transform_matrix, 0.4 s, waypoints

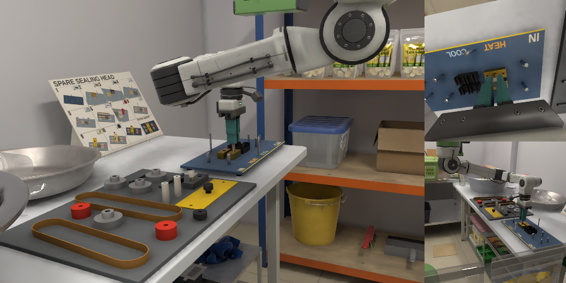R 713 -296 76, 0 0 -100, -2 100 0, 12. Base. Camera 206 779 348, 46 -86 -23, -88 -47 -4
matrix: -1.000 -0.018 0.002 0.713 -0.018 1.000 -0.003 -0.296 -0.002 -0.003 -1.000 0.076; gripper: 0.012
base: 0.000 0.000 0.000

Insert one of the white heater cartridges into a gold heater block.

matrix: -1.000 -0.018 0.002 0.713 -0.018 1.000 -0.003 -0.296 -0.001 -0.003 -1.000 0.072; gripper: 0.006
